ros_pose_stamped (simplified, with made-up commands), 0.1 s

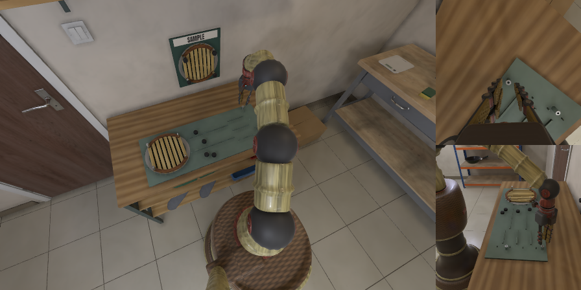R 732 -339 83, 1 0 -100, -79 -61 0, 29. Camera 42 159 939, 46 -21 -86, -41 -91 0
pose: {position: {x: 0.7320, y: -0.3394, z: 0.0833}, orientation: {x: -0.897, y: 0.443, z: -0.005, w: 0.000}}
gripper: {position: 0.0290}

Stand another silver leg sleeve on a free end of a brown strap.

pose: {position: {x: 0.7315, y: -0.3384, z: 0.0594}, orientation: {x: -0.897, y: 0.442, z: -0.004, w: 0.000}}
